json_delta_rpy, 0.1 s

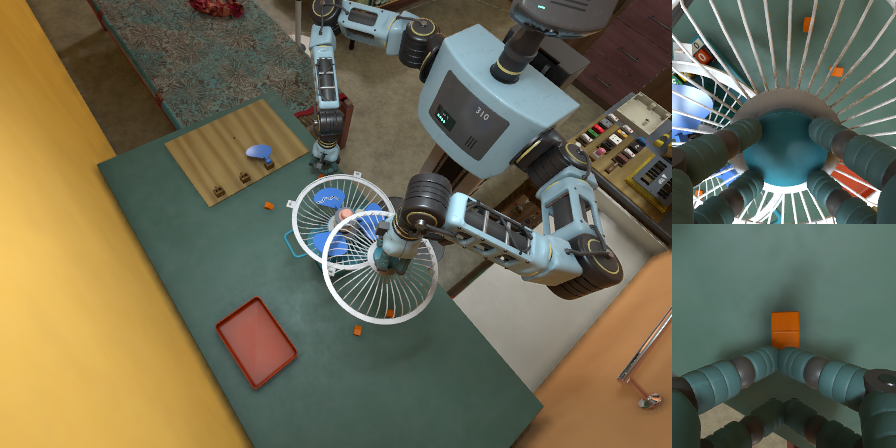R 335 -251 41, 0 0 -100, 62 -78 0, 0, tips 18 -9 126, 19 3 124, -19 5 126, -19 -6 126. L 489 158 340, 0 0 -100, 71 71 0, 27, tips 19 22 130, 19 -21 131, -19 -21 130, -19 23 130. Base. Camera 781 246 971, -34 -29 -89, -80 59 11

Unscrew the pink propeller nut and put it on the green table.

{"right": {"position": {"x": 1.4, "y": 2.6, "z": 21.7}, "rotation": {"roll": 0.0, "pitch": 0.0, "yaw": -1.5}, "grip": 0.16, "thumb": {"thumb_x": 0.0, "thumb_y": -8.8, "thumb_z": 2.7}, "index": {"index_x": 0.0, "index_y": 12.5, "index_z": 4.3}, "middle": {"middle_x": 0.0, "middle_y": 13.7, "middle_z": 4.8}, "ring": {"ring_x": 0.0, "ring_y": -13.7, "ring_z": 4.8}}, "left": {"position": {"x": 3.6, "y": 22.9, "z": -0.2}, "grip": 0.11}}
